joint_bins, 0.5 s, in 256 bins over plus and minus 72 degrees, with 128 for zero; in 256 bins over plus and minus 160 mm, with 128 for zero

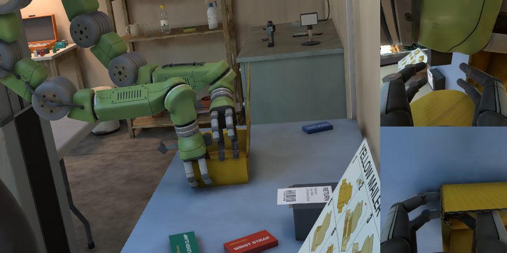R joints -9 -21 53 58 33 -99 -57, 472 -125 10, 13 7 -99, -11 99 6, 7, tips 19 -12 128, 18 10 129, -18 12 128, -18 -11 129. L joints -17 13 15 63 78 -83 -54, 547 -143 117, 13 -84 -53, -1 54 -84, 65, tips 19 38 145, 18 -43 145, -18 -43 145, -18 37 145. Torso joints 765. Base. Camera 766 -1410 594, -22 93 -30, 97 19 -13

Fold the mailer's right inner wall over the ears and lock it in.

128 128 128 128 128 128 128 15 128 127 128 128 133 131 128 130 128 128 122 131 128 126 131 131 128 126 132 178 127 131 127 128 128 128 128 128 128 128 133 126 128 128 128 128
